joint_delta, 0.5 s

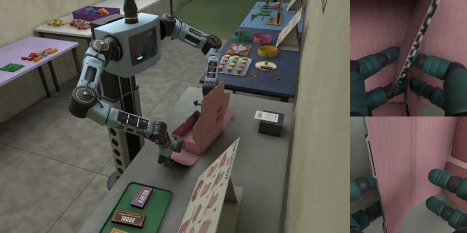R joints 60 60 -93 96 95 -49 -65, 427 -213 46, 0 42 -91, -3 91 42, 39, tips 19 -27 112, 19 27 112, -19 28 112, -19 -27 112. L joints 61 35 -97 95 63 -69 -23, 416 123 16, 0 0 -100, -1 100 0, 0, tips 19 -2 121, 19 -16 127, -19 -7 116, -19 7 116. Torso joints 766. Base. Camera 1005 -967 919, -49 66 -57, 81 58 -3

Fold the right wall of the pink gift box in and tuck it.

R579451528623435420715500t500500500i500500500m500500500r500500500 L495493497486499503498500t500490493i500513495m500506498r500493497 T499 B500500500
